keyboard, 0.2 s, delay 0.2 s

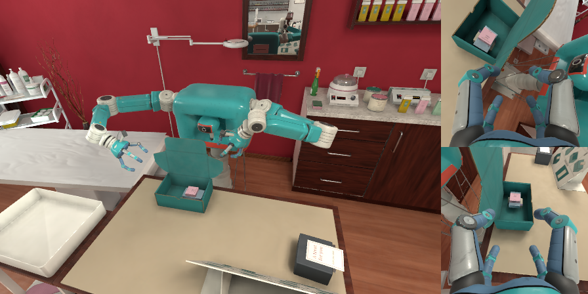R -393 607 823, 80 57 -18, -53 54 -66, 84, tips 0 -49 123, 49 0 123, 0 49 123, -49 0 123. L 2 567 827, -56 78 28, -71 -62 33, 66, tips 0 40 123, 39 0 123, 0 -39 123, -40 0 123. Base. Camera 817, -2 56 83, 100 4 0

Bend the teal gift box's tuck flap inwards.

R> d22 r20 w27 k11 l2 x25 thumb 0 7 0 index -7 0 0 middle 0 -7 0 ring 7 0 0 L> a7 f5 w2 q1
